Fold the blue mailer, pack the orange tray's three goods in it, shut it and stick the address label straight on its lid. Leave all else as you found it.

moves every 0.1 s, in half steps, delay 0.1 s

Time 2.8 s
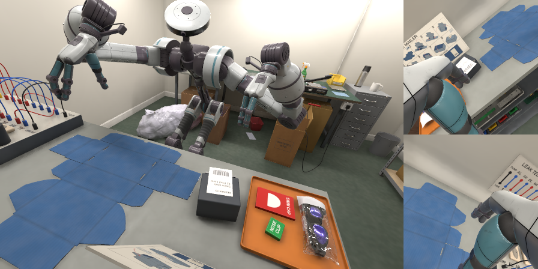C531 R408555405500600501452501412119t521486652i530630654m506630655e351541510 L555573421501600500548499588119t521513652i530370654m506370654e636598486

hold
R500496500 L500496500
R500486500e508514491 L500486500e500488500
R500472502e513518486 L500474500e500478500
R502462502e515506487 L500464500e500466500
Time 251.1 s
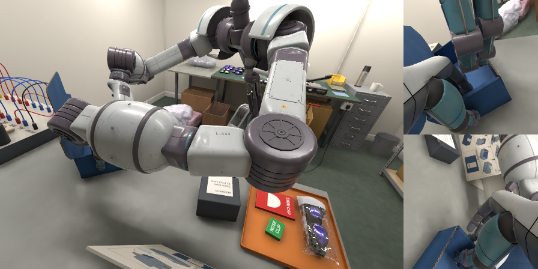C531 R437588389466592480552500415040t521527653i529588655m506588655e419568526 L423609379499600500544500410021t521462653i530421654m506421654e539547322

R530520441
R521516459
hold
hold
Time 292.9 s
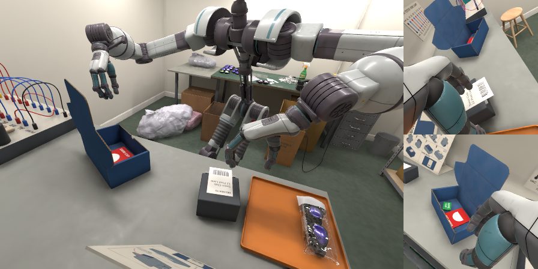C531 R411571445526597498492500400040t522528654i529588655m506588655e407550581 L548582360499600499599501487084t521494653i530390655m505390655e674501389

L636510464501514496500
L621516447501514496500
L605526427503514496500
L591532413503516496500
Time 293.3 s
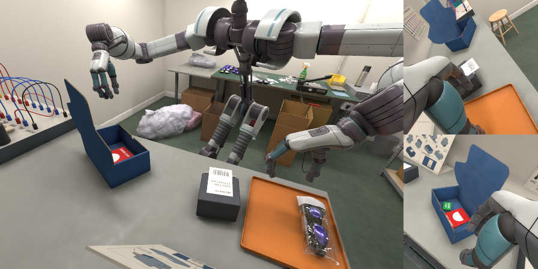C531 R411571446526597498492500400040t522528654i529588655m506588655e408550581 L578585349499600499597501476084t521494653i530390655m505390655e686492404

L577540414500516498500
L564548425498512498500
L540566455499508496500
L518576481
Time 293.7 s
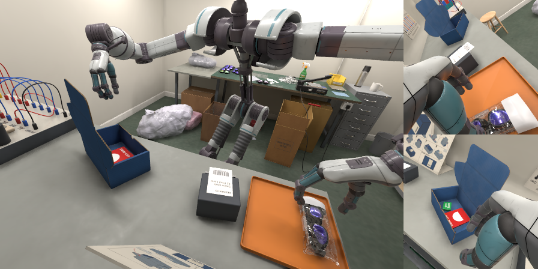C531 R411571445526597498492500400040t522528654i529588655m506588655e407550581 L590593334499600500595501467084t521494653i530390655m505390655e683496400

L505554495
hold
hold
hold
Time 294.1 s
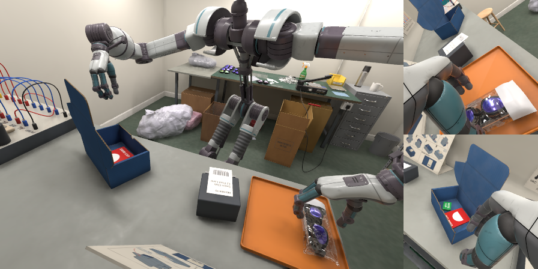C531 R411571445526597498492500400040t522528654i529588655m506588655e407550581 L591602333500600500594500467084t521494653i530390655m505390655e680498396

hold
hold
L503522507500502500500
L505542513
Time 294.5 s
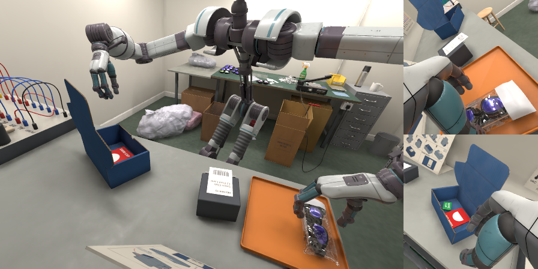C531 R411571445526597498492500400040t522528654i529588655m506588655e407550581 L591603333500600500594500466084t521494653i530390655m505390655e680498396

L505544513
L503534507
L502530502500502500500
L502528500
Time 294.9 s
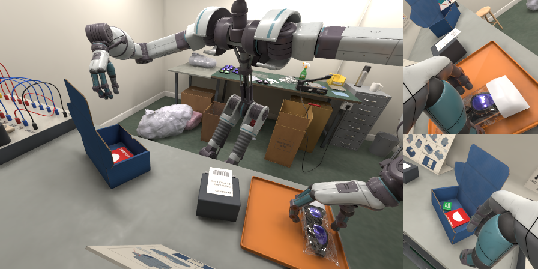C531 R411571445526597498492500400040t522528654i529588655m506588655e407550581 L592611336500600500594500466084t521494653i530390655m505390655e679499395

L500516500
hold
hold
hold
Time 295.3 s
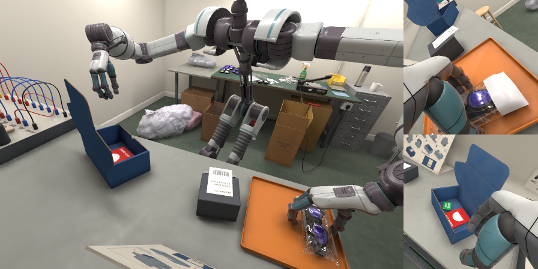C531 R411571445526597498492500400040t522528654i529588655m506588655e407550581 L592614336500600500594500465084t521494653i530390655m505390655e678500393

L500500500
hold
hold
L500498500
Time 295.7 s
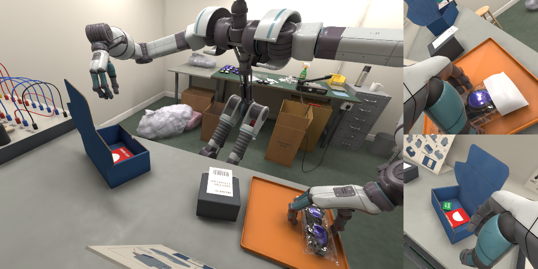C531 R411571445526597498492500400040t522528654i529588655m506588655e407550581 L592614336500600500594500465084t521494653i530390655m505390655e678500393

hold
hold
hold
Lt500496500i500502500m500504500
Lt500493500i500506500m500507500
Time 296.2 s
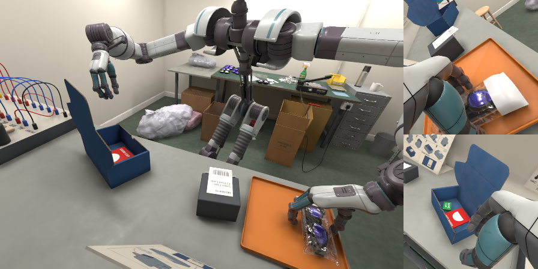C531 R411571445526597498492500400040t522528654i529588655m506588655e407550581 L592614336500600500594500465083t521494653i530391655m505391655e678500393

Lt500490500i500509500m500510500
Lt500488500i500510500m500511500
Lt500489500i500511500m500511500
Lt500490500i500512500m500512500
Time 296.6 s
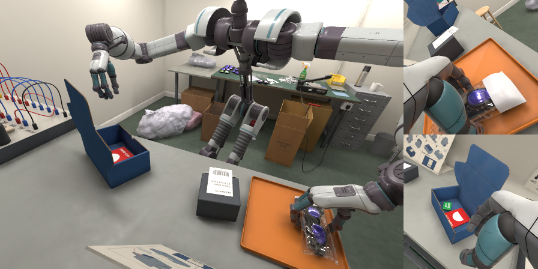C531 R411571445526597498492500400040t522528654i529588655m506588655e407550581 L592614336500600500594500465062t521484653i530401655m505402655e678500393

Lt500502500i500512500m500513500
Li500512499m500513499
Li500513500m500507499
Li500507500m500507499
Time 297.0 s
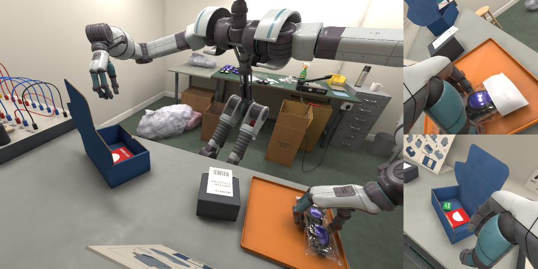C531 R411571445526597498492500400040t522528654i529588655m506588655e407550581 L592614336500600500594500465055t521488653i530412655m505413655e678500393

Lt500498500i500506500
Lt500491500i500504499m500504499
Lt501485499i500508497m501504498
Lt501480499i500511497m501506498
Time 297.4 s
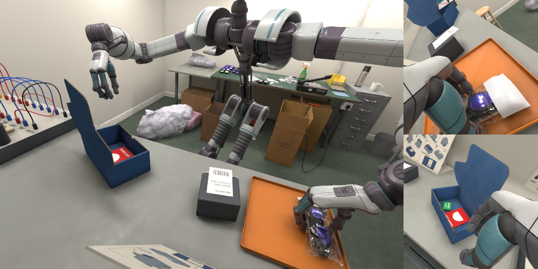C531 R411571445526597498492500400040t522528654i529588655m506588655e407550581 L592614336500600500594500465051t521488653i530417655m505416655e678500393

Lt501482498i500510497m500507498
Lt500484498i500510498
Lt500485498i500510498m500507499
hold
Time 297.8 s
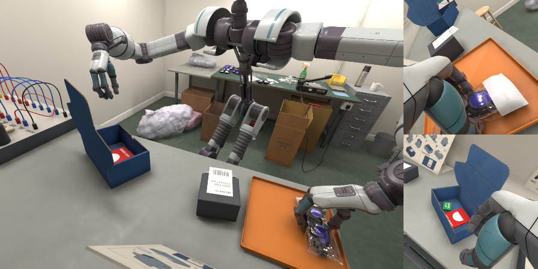C531 R411571445526597498492500400040t522528654i529588655m506588655e407550581 L592614336500600500594500465038t522479653i530421654m506420654e678500393

L500490500t501486499i499510498m500507499
L500472500t501486498i499510497m500507498
L500450500t501486498i500511497m500507498e516494520
L500432500t501486498i500511497m500507498e521490527
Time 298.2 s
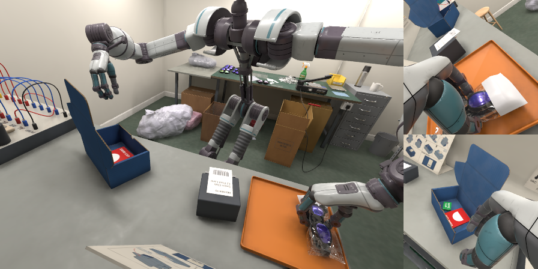C531 R411571445526597498492500400040t522528654i529588655m506588655e407550581 L592610336500600500594500465032t522476653i529424654m506424654e679499394

L496418501500498500500
L487414503502496500500t501486498
L463422503502492500500t501485498i500510498m500506499
L433440507502488500500
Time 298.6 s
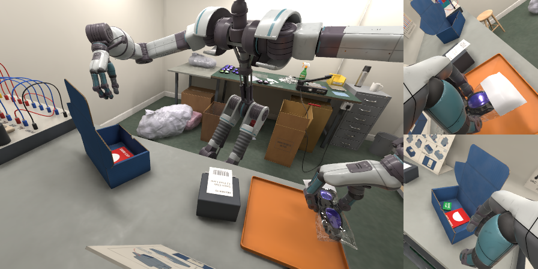C531 R411571446526597498492500400040t522528654i529588655m506588655e407550581 L589591336500600500595500468028t522475653i530427654m506426654e683496400

L402458511500480500500
L379472514500474502500t500488498m501506498
L366482517500472502500t500490499i500507499
L363484521500472502500t500492499i500506499m500504499
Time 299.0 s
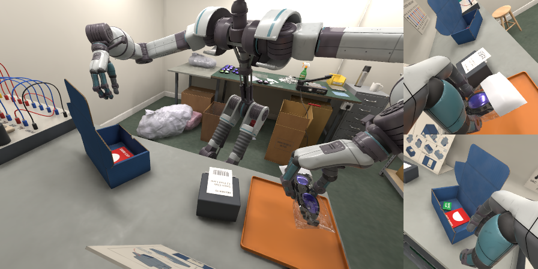C531 R411571445526597498492500400040t522528654i529588655m506588655e407550581 L569585339501600500598499482027t522475653i530428655m506427655e680497396

L364486525500472502500t500493499i500505499
L366490534500472502500t500493499m500505499
L367494542499470504500
L367498550499470504500t500492500m500505499
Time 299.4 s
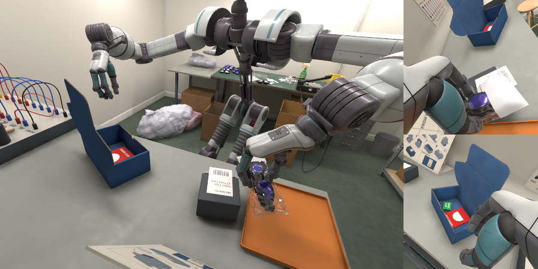C531 R411571445526597498492500400040t522528654i529588655m506588655e407550581 L537582346501600501600499507031t521478653i530427656m506427656e668506382

L370500555500470502500t500492500i499505499
L370502555500470502500t500492499m500504498e414556440
L371502553498470502500e398556438
L370500555498470500500e382560439
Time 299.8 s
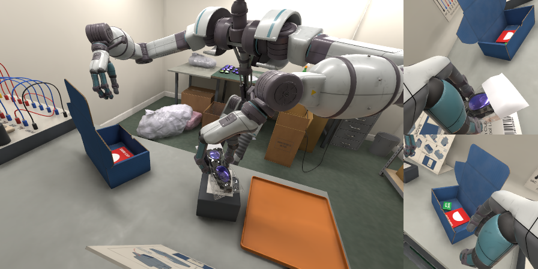C531 R411571445526597498492500400040t522528654i529588655m506588655e407550581 L513582356500600501596499526033t521480654i530426656m505427656e655516373

L370502555498470500500e371562443
L372504556498472502500e361562451
L374504558497474504500e357560461
L379504561497476504500e353556472
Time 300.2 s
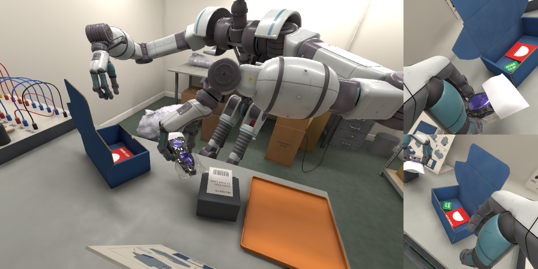C531 R411571445526597498492500400040t522528654i529588655m506588655e407550581 L483582369499600501587500549033t521480654i530426656m505427656e621531359

L383506564495480503500e353552482
L386508567493484505500e355550493
L386510567493484505500e354546503
L388510567495484505500e355542511
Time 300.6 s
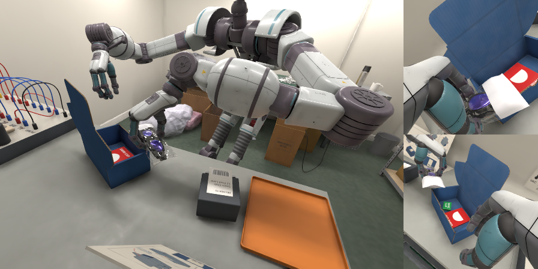C531 R411571445526597498492500400040t522528654i529588655m506588655e407550581 L458583382496600498580505560033t521480654i530426656m505427656e590542357

L389508565493486505500e357536520
L393512566493486505500e361534529
L404518550495488505500e385528532
L427536528e423526527
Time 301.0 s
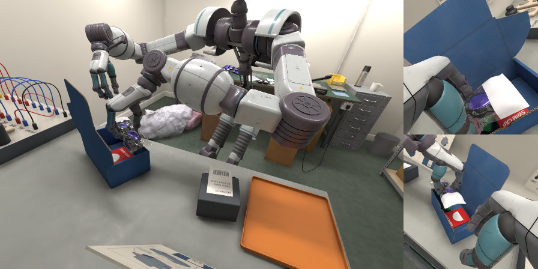C531 R411571445526597498492500400040t522528654i529588655m506588655e407550581 L438584394493600494573509568033t521480654i530426656m505427656e568547360

L457540510498498502500e460520518
L484522501
hold
hold
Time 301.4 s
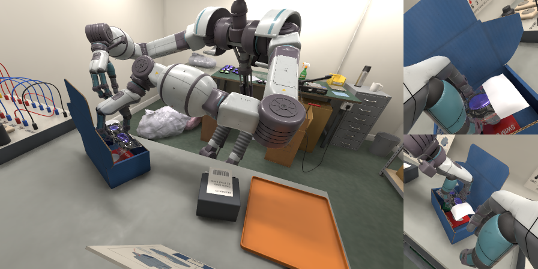C531 R411571445526597498492500400040t522528654i529588655m506588655e407550581 L430590396492599493572510569033t521480654i530426656m505427656e557551364

hold
hold
L500502500
L500502500
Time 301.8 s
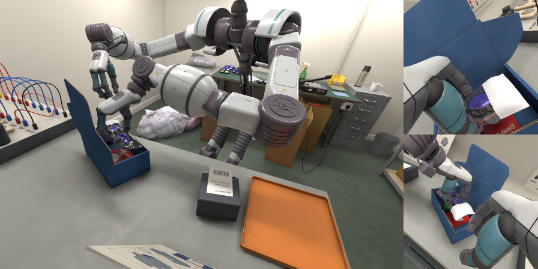C531 R411571445526597498492500400040t522528654i529588655m506588655e407550581 L430590396492599493572511569033t521480654i530426656m505427656e557551364

hold
hold
hold
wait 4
L493522496495500503500
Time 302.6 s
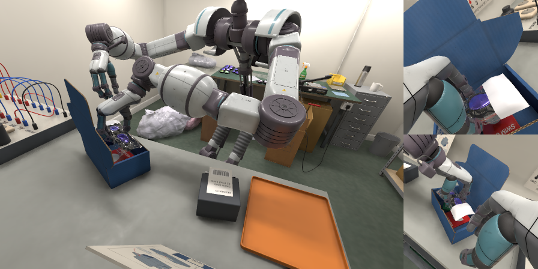C531 R411571445526597498492500400040t522528654i529588655m506588655e407550581 L430590396492599493572511569033t521480654i530426656m505427656e557551365

L487546493492498509500
L491562496493498507500
L495562497e508526510
L498554500497500504500e507518507
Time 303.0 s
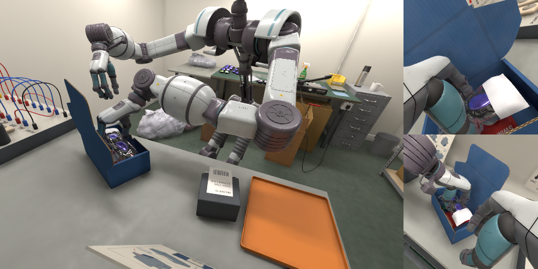C531 R411571445526597498492500400040t522528654i529588655m506588655e407550581 L428601395489599488571516569033t521480654i530426656m505427656e558557367

L500544500
L502532500
L500522500
L500514500
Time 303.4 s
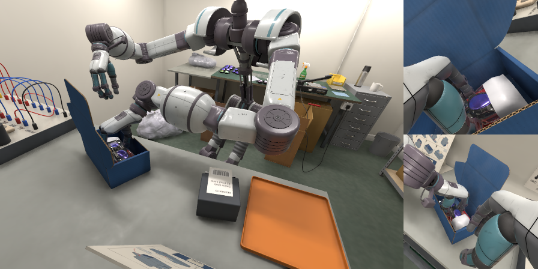C531 R411571445526597498492500400040t522528654i529588655m506588655e407550581 L428609394487598488570518569033t521480654i530426656m505427656e559560368

hold
hold
hold
hold
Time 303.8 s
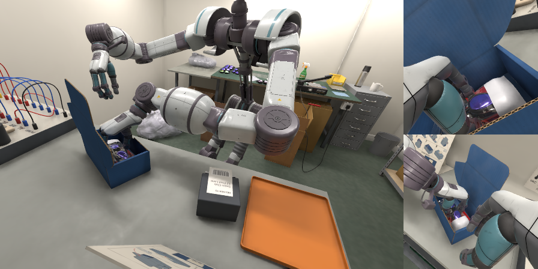C531 R411571445526597498492500400040t522528654i529588655m506588655e407550581 L428609394488598488570517569033t521480654i530426656m506427656e559561368

hold
hold
Lt500492500i500503499m500502499
L502500502500500500500t500497500i500491500m500490500
L504500503t500501499i500483499m500482499
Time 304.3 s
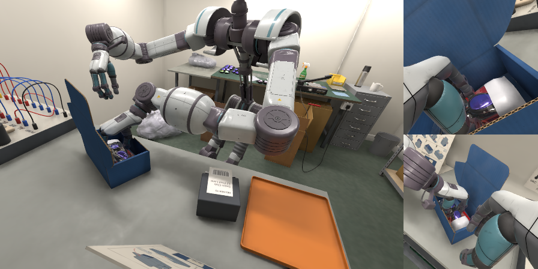C531 R411571445526597498492500400040t522528654i529588655m506588655e407550581 L428609394488599488570517569034t521480654i530425656m505426656e559561368

L504500503t500503499i500480498m500478498
Lt501502499i500482497m501482498
L502500502500500500500i500486498m501486499
L502498502t501501500i500494500m501490499
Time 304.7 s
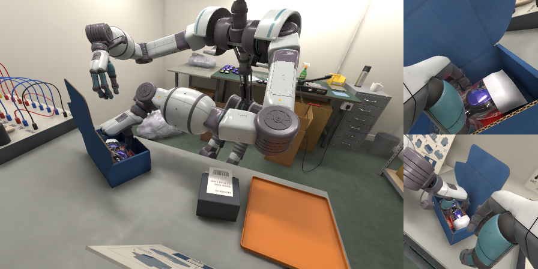C531 R411571445526597498492500400040t522528654i529588655m506588655e407550581 L428610395488599488570517569060t521483653i530401654m506403654e559561368

L502498502i500501501m500493499
L504498503t500502500
L504500503500500498500i500503500m499498500
L502500502t500497500i500501500
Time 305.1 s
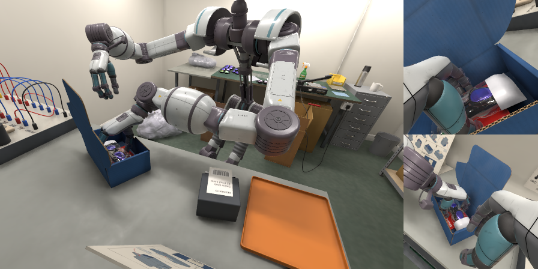C531 R411571445526597498492500400040t522528654i529588655m506588655e407550581 L429609396488599489571516569065t521483653i530400655m506396653e559561368

L502498502t500493500i500503500m500502501
L502490502t501489500i500505500m500504501
L502478502t501490499m500504500
L500456500t500507500i500499500m500504500e494476489
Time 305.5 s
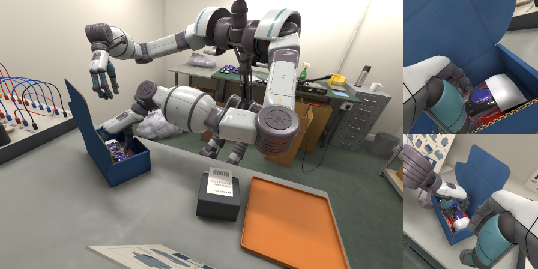C531 R411571445526597498492500400040t522528654i529588655m506588655e407550581 L429608396489599489571516569055t522476653i530403655m506398654e559560368

L500434500502500498500t499511500i500497500m500502500e491466486
L500412500505500497500t499512500e487458485
L500410502505500495500t500505500e484458487
L500442500t501500500
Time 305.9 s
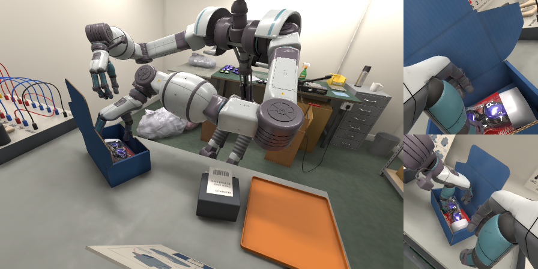C531 R411571445526597498492500400040t522528654i529588655m506588655e407550581 L429593396490599491571514569064t521485653i530400655m506401654e558554366

L500480500t500498500
L500500500t500497500i500501500
Lt500498500
hold
